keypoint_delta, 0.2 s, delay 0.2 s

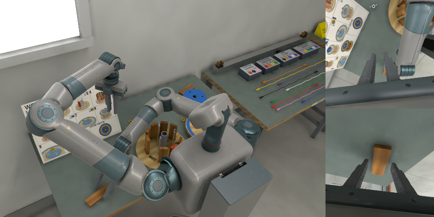R -197 1231 690, -36 85 -38, 73 0 -69, 62. L -157 910 915, 0 100 0, 95 0 -32, 22. Base. Camera 2115, 5 69 72, 100 -8 0

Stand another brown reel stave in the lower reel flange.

R500516500501500501500500500 L500500500 B500500500
